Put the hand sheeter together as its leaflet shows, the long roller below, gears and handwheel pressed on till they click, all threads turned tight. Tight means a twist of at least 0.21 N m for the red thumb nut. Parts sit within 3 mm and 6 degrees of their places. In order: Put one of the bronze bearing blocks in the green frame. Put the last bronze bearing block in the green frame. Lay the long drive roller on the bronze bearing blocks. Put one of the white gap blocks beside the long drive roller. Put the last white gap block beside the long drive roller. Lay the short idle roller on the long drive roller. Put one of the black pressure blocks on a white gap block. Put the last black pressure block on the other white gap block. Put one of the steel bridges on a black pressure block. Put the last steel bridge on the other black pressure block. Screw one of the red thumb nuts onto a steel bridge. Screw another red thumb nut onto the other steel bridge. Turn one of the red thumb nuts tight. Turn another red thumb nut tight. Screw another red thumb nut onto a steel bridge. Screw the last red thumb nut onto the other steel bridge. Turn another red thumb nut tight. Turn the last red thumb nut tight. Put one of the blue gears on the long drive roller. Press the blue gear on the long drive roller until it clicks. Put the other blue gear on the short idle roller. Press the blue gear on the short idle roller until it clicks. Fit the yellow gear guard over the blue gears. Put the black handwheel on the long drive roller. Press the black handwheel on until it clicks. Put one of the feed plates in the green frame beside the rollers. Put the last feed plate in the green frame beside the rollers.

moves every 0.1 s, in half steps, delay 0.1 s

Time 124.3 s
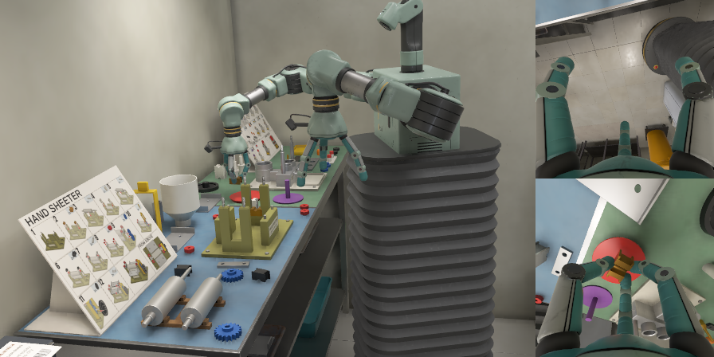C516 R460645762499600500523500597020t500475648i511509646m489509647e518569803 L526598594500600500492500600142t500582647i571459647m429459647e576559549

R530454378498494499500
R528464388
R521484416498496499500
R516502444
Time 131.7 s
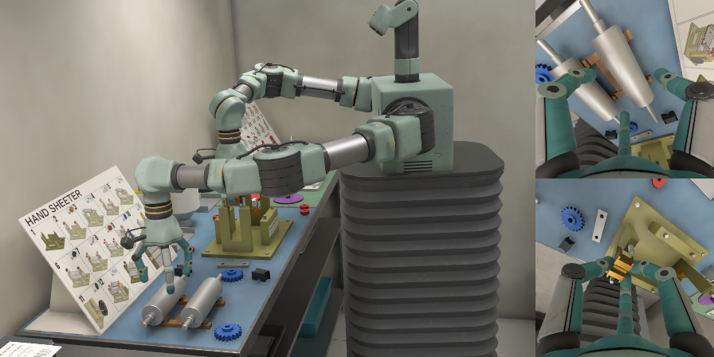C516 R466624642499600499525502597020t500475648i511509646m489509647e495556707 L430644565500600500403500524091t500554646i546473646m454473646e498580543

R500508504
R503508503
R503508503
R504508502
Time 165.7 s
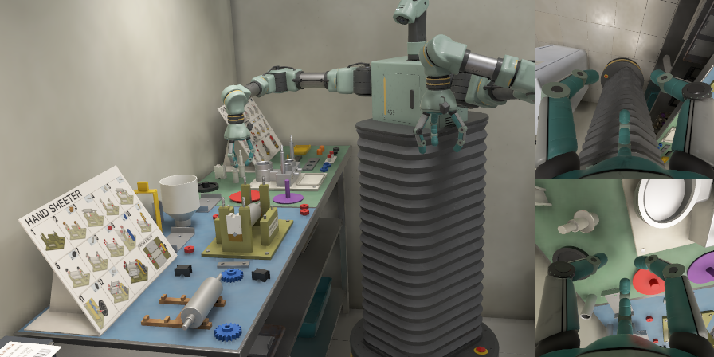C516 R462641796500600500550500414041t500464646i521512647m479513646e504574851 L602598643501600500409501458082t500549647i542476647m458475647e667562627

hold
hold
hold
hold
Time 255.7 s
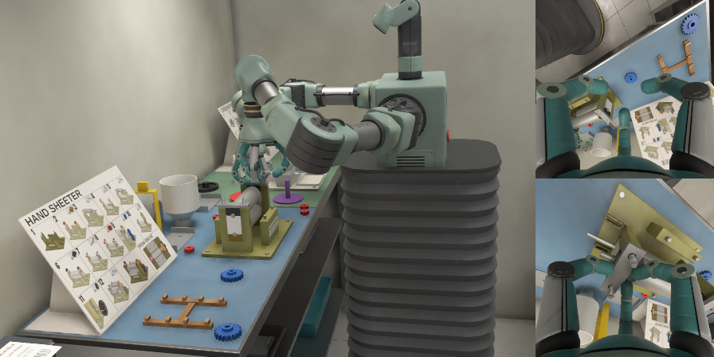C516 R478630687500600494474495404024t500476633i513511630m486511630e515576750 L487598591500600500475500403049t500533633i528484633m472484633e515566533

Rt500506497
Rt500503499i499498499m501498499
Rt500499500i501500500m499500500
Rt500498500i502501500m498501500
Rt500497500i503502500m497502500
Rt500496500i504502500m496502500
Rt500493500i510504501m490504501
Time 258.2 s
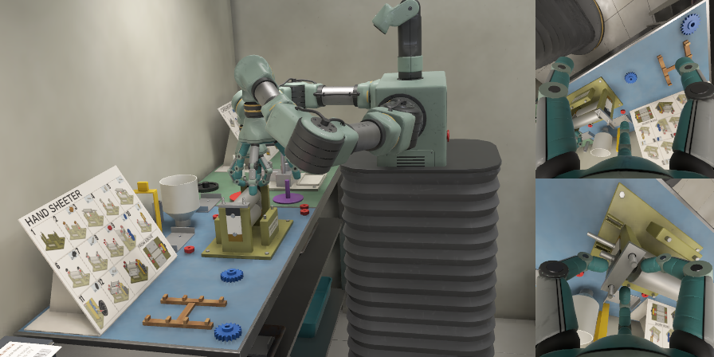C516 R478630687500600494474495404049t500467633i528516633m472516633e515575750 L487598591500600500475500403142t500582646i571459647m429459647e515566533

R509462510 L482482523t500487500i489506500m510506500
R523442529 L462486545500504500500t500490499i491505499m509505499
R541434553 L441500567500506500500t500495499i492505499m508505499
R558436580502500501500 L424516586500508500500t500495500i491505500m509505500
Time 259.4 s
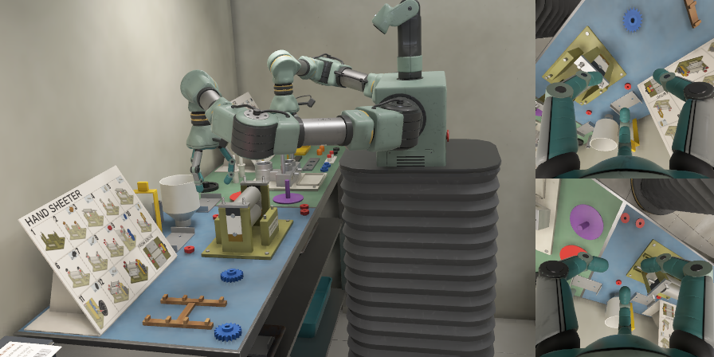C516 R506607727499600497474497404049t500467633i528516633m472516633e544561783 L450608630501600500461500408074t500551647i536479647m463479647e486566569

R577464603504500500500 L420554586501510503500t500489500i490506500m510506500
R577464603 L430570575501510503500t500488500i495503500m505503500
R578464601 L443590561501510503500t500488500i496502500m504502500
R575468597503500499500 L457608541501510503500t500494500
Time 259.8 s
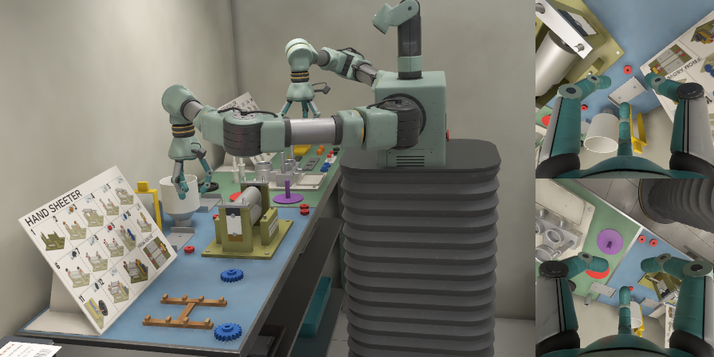C516 R520600746499600498474498403049t500467633i528516633m472516633e566558795 L435620646501600500455500411050t500538647i527485647m473485647e480570590

R571476591 L473620524501508503500t500497499i493504498m507504498
R557490573 L487622510501506503500t500496500i499500500m501500500
R539506548 L496618500t500497499i498501499m503502499
R521512524 L499598497t500494499i495503498m505503498
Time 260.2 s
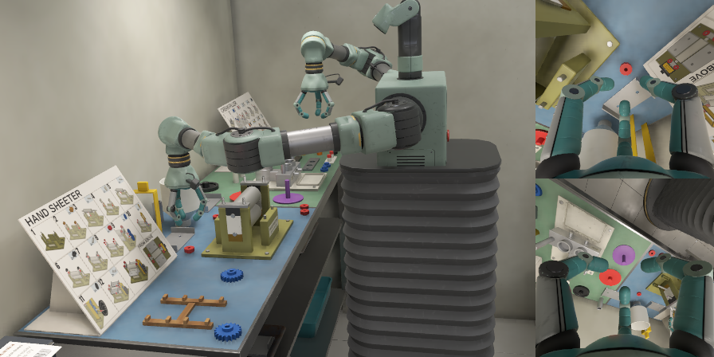C516 R532597763499600499474498403049t500467633i528516633m472516633e587560800 L431642651501600500451500413040t500532646i523487646m477487646e479583599

R509508510503500499500 L502574496t500499500i501500500m499500500
L502544496t500499501i503498501m496498501
L503520497
R502496496 Li503498501
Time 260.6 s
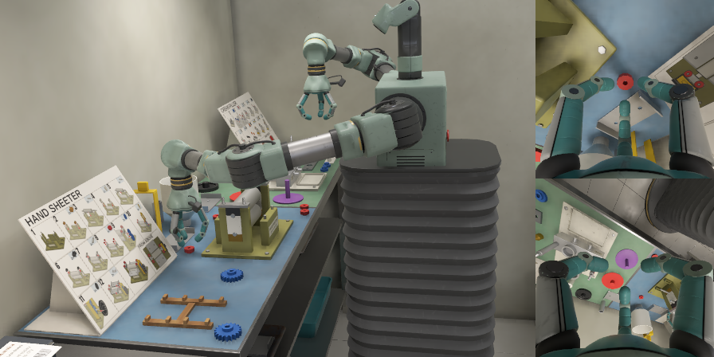C516 R534599765499600499474499403049t500467633i528516633m472516633e591561801 L430655651500600500451500413039t500529647i523487646m477487646e480592600

hold
hold
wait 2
L502498496
R500496494 L500498494
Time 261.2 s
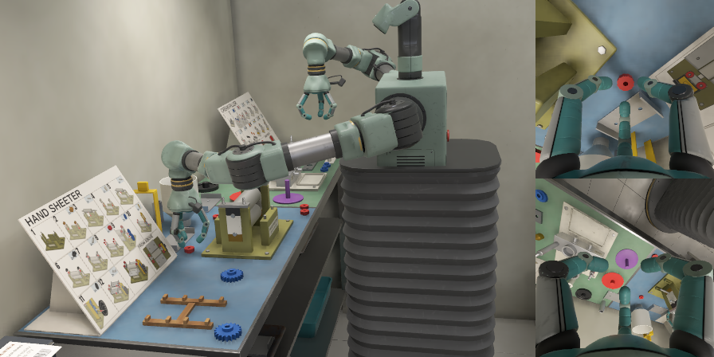C516 R534599765499600500474499403049t500467633i528516633m472516633e591561801 L430655651500600500451500413042t500529647i525485647m475486646e480593600

R501496492 L501498492
hold
hold
hold
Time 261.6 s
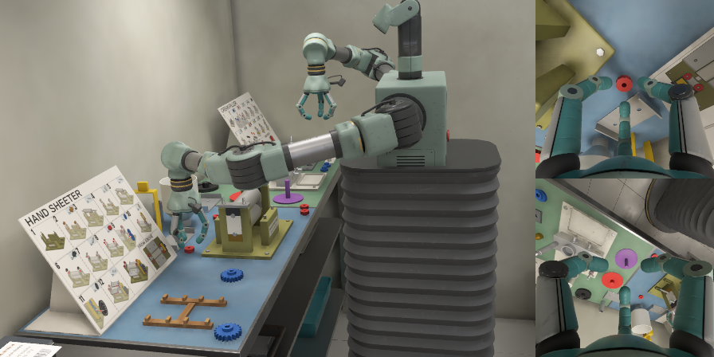C516 R533599764499600500474500403049t500467633i528516633m472516633e590561801 L430656650500600500451500413042t500529647i525485647m475486646e480593600

L503510499
L503524499498500499500
L503530499
L501526498
L502514496
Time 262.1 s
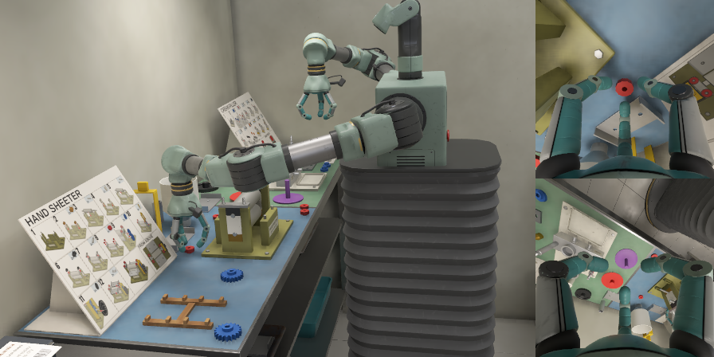C516 R534599764499600500474499403049t500467633i528516633m472516633e590561801 L430659651500600499451500413042t500529647i525485647m475486646e480594601

hold
hold
hold
Lt500494500i496503500m504502500
hold
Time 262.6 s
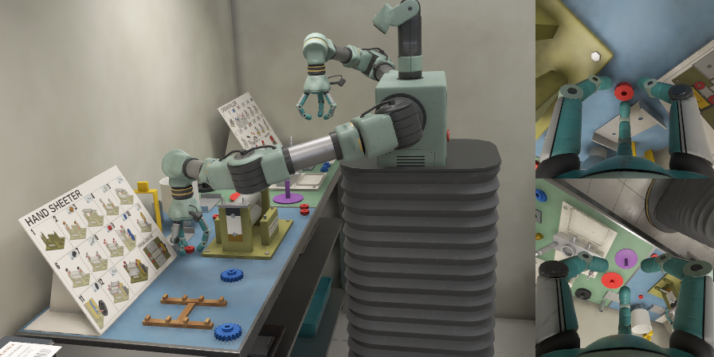C516 R534599764499600500474499403049t500467633i528516633m472516633e590561801 L430661650500600499451500413042t500529647i525485647m475486646e481596601

Lt500494500i495503500m504502500
Lt500494500i495503500m504502500
Lt500494500i495502500m504502500
Lt500494500i495503500m504502500
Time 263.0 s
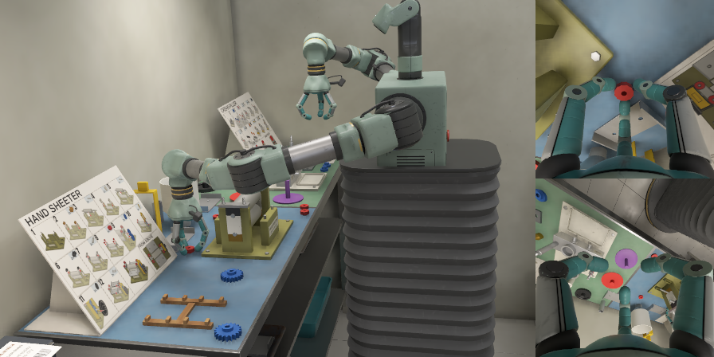C516 R534599764499600500474499403049t500467633i528516633m472516633e591561801 L430661650500600499451500413030t500522647i520489647m479488647e481596601

Lt500494500i495503500m504503500
Lt500497498i496503498m504502498
Lt500492496i490506494m510506495
Lt500488493i484509490m516509491
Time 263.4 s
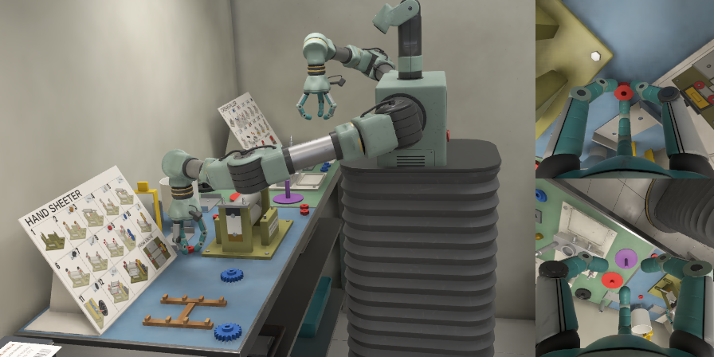C516 R534599764499600500474499403049t500467633i528516633m472516633e590561801 L430661650500600499451500413024t500518648i517490648m481489647e481596601

Lt500487493i483510490m516509491
Li484509491
hold
hold
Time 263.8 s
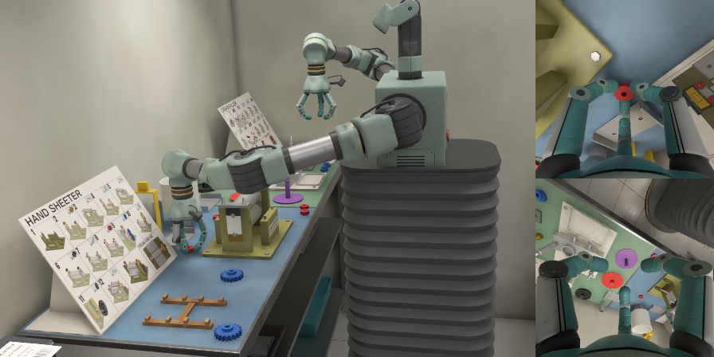C516 R533599764499600500474499403049t500467633i528516633m472516633e590561801 L430661650500600499451500413021t500517646i516490646m482490646e481596601

Rt500499502i502501502m498501502
Rt500488510i511506510m489506510
Rt500474514i527515515m473515515
Rt500463511i535520511m465520511
Rt500467504i530517503m470517503
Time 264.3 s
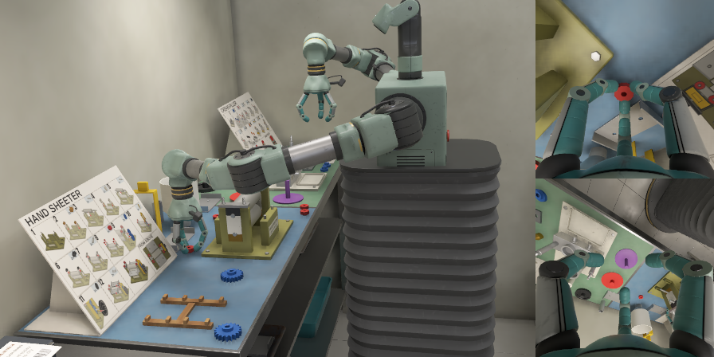C516 R534599764499600500474499403076t500455643i540523643m460523643e590561801 L430661650500600499451500413021t500517646i516490646m482490646e481596601

Rt500477500i518511499m482511499
Rt500488499
Rt500495499
Rm499500500
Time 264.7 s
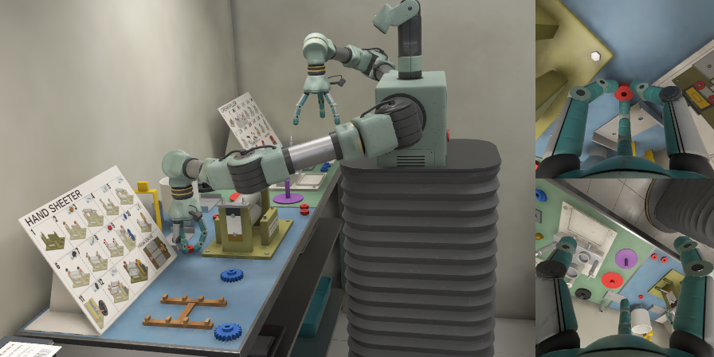C516 R534599764499600500474499403142t500419647i570541647m430541647e591561801 L430661650500600499451500413021t500517646i516490646m482490646e481596601

R499504491500494500500t500512500i493495500m507495500 L503484499
R494514478500482500500t500513500i490494500m510494500 L503458499
R489526463500466500500i491494499m509495499 L504422495
R485536451500450500500t500506499i491495499m509495499 L508392490e494446483
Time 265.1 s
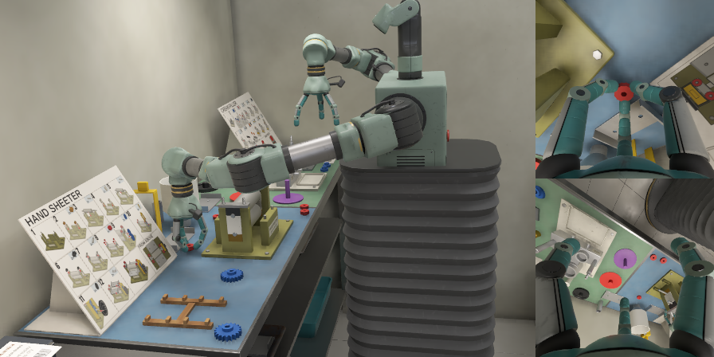C516 R533600763499600500478499402131t500428648i564537647m436537647e589561801 L430659651500600499451500413021t500517646i516490646m482490646e480594601

R485542446502436501500t500505500i491495500m509495500 L517374479
R485544446500428500500t500505500i490494500m510494500 L533368466
R484542448500424500500t500506500i489494500m511494500 L550378447500500500500
R486540449500422500500t500507500i490494500m510494500 L567394432
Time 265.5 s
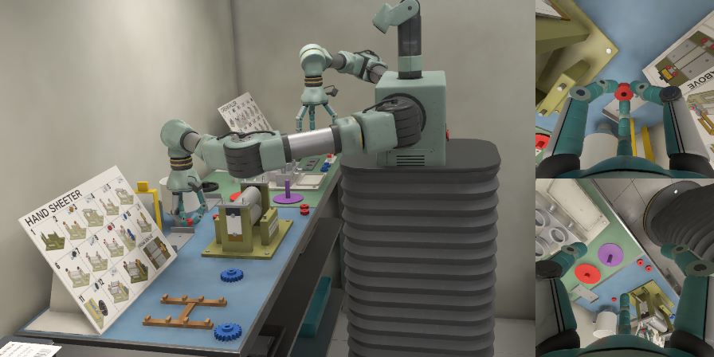C516 R530608754500600500516500401109t500435647i553531647m447531647e582562800 L433637648500600499451499413021t500517646i516490646m482490646e479582594

R485536451500420500500t500508500i490494500m510494500e453500489 L579412418
R487536453500420500500t500508500i490494500m510494500 L586426410501500498500
R486534455499420502500t500508500i490494500m510494500 L590436405
R488534456499420502500t500508500i490494500m510494500 L593438404
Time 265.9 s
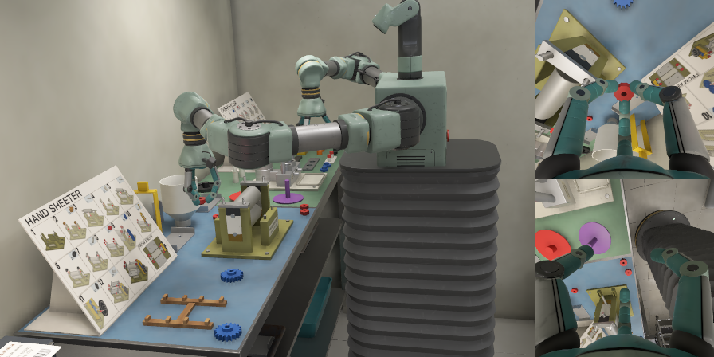C516 R527616746500600500562500422084t500445647i541523647m459524647e573563798 L446620634499600500451499413021t500517646i516490646m482490646e484573575

R489534459499420502500t500508500i489494500m510494500 L593440404
R489534459500420500500t500511500i490495500m510494500 L595440405
R488534461500420500500t500512500i495498500m505498500 L593440404501500498500
R488534461500420500500t500512500i496498500m504498500 L593440404
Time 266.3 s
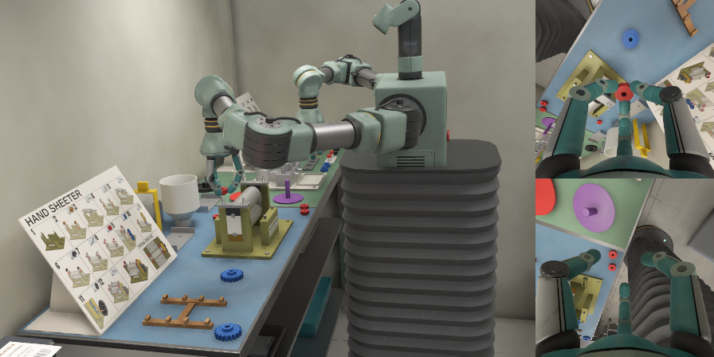C516 R524622738500600500593500463058t500455647i529517647m471517647e565564795 L463609616499600500450500413021t500517646i516490646m482490646e494568555

R489534459499420502500t500506500i499499500 L592446406
R487534458499420502500t500503498i493496498m507496498e451500476 L589452409
R487534458500420500500t500504500i499499500m501499500 L577468423
R486536460500420500500t500503499i498499499m502499499 L558490444
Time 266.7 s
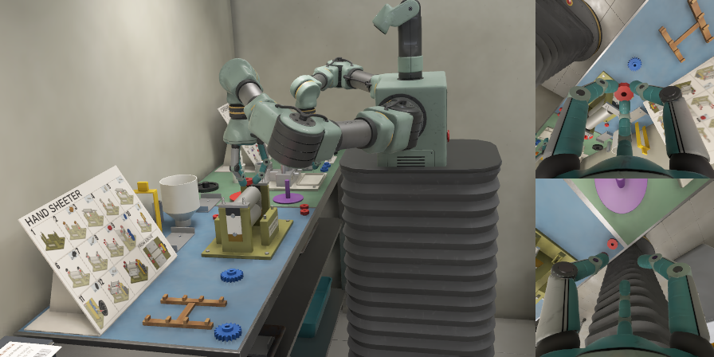C516 R521629730500600500599500515045t500466647i525514646m475514646e556565791 L479599599499600501450500413021t500517646i516490646m482490646e508564539

R487540458500420500500t500506499i495497498m505497498 L534504469
R486542460499420502500t500501500i501500500m499500500 L516506487
R487544458499422502500t500502500i498499500m502499500
R487550458500424500500t500500501i504502502m496502502
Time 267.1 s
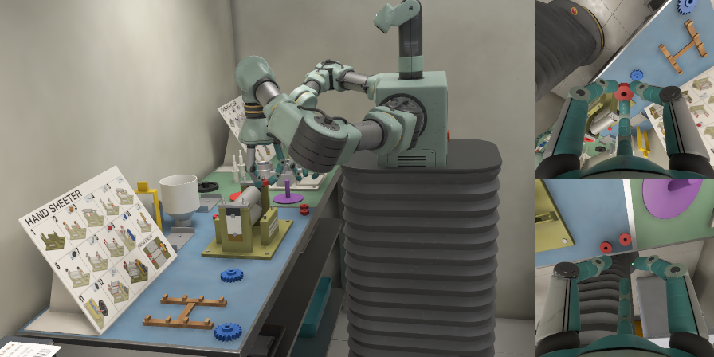C516 R518637722500600500578500562035t500471646i521512645m479512645e546566785 L487599591500600501450500413021t500517646i516490646m482490646e516565532

R489554459500428500500m497502501
R489558463500434500500i503502501
R493558474499448502500
R496554483499466502500
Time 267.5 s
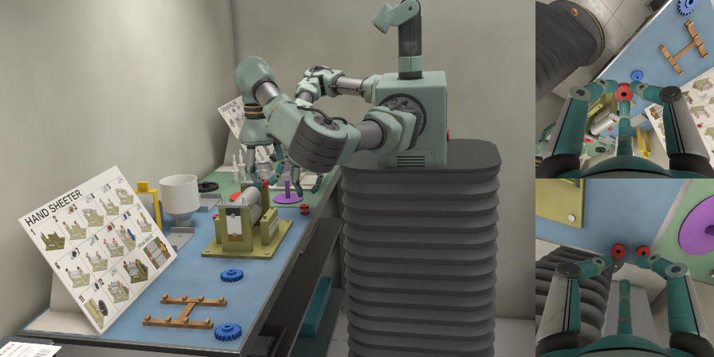C516 R516647714500600501542499591041t500471647i524514647m476514646e537570778 L487599591500600500450500413021t500517646i516490646m482490646e517565532

R500540494
R503520499498494499500
hold
hold
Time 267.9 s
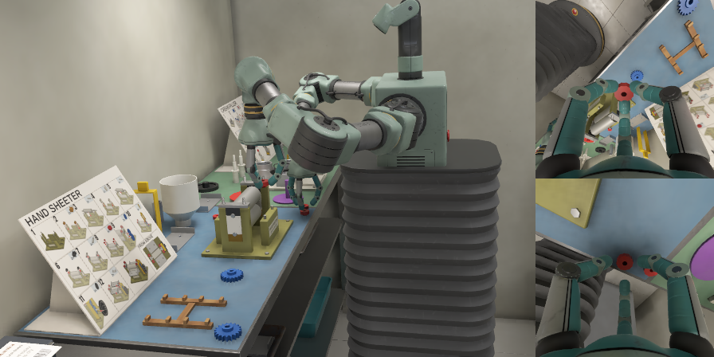C516 R515655712500600500527500596042t500471647i525514647m475514646e534575776 L487599591500600500450500413021t500517646i516490646m482490646e517565532

hold
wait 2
R503498503 L503496503
R502498505 L502496505
hold
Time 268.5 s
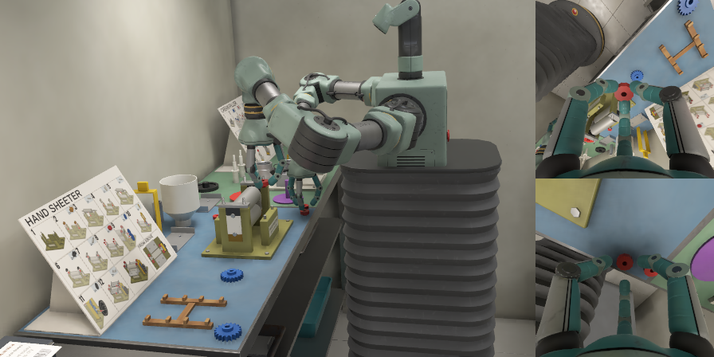C516 R515655712500600500527500596042t500471647i525514647m475514646e534575776 L487599591500600500450500413021t500517646i516490646m482490646e516565532

hold
hold
R504512500
R506526500501500503500
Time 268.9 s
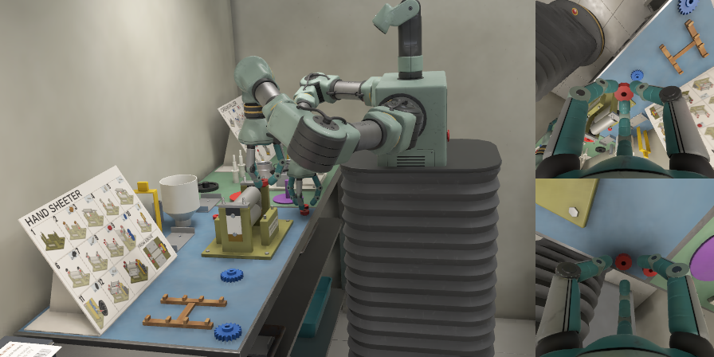C516 R515655713500600500527500596042t500471647i525514647m475514646e534575776 L487599591500600500450500413021t500517646i516490646m482490646e516565532

R506534500
R504528502
R502516501
hold
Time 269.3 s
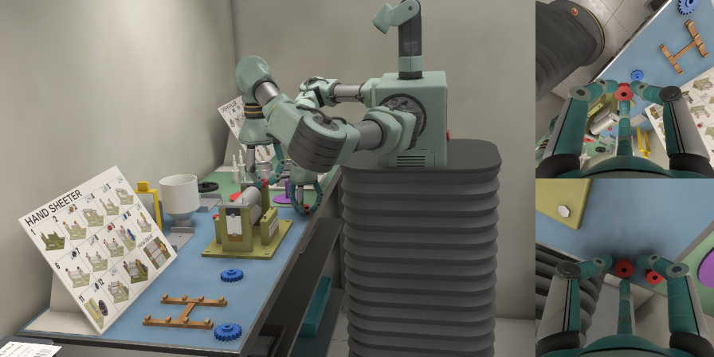C516 R515661712499600500527500596042t500471647i525514647m475514646e534578776 L487599591500600500450500413021t500517646i516490646m482490646e516565532

Lt500489495i485510491m517509491
hold
hold
Rt500505500i495497500m504498500
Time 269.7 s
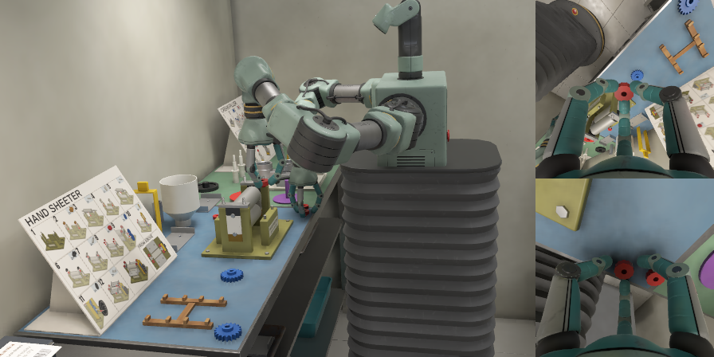C516 R515662712499600500527500596042t500471647i525514647m475514646e534579776 L487599591500600500450500413021t500517646i517491646m483490646e516565532

hold
Rt500505500i495497500m504498500
Rt500505500i495497500m504497500
Rt500505500i495497500m504497500
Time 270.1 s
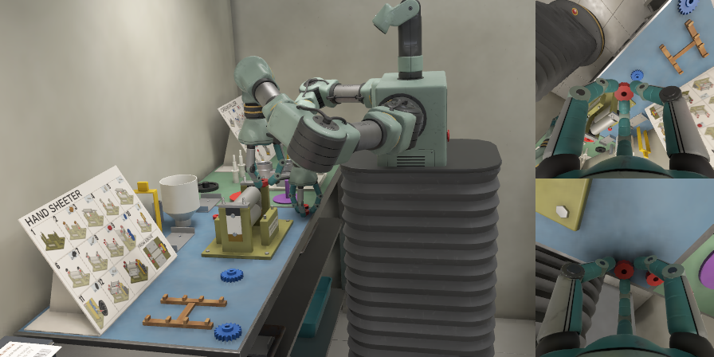C516 R515662712499600500527500596031t500476647i520512647m479512646e534579776 L487599591500600500450500413021t500517646i517491646m483490646e516565532

Rt500505500i495497500m504497500
Rt500505500i495497500m504498500
Rt500503498i495497497m504498498
R504498502t500508496i489493494m511494495 Lt500488495m515510492
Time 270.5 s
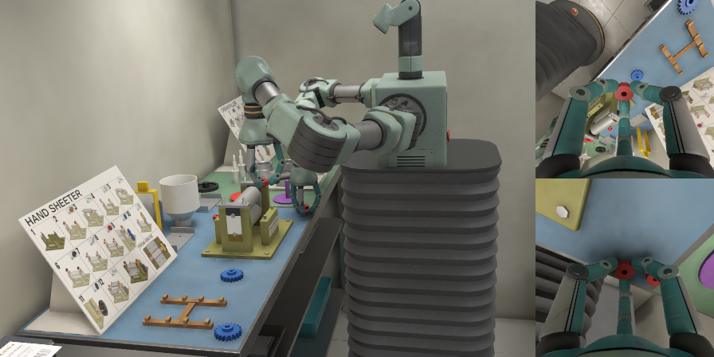C516 R515662712499600500527500596024t500480647i517510648m481511647e534579776 L487599591500600500450500413021t500517646i517491646m483490646e516565532

Rt500512494i483490490m516491491
Rt500513494m516491491
hold
hold
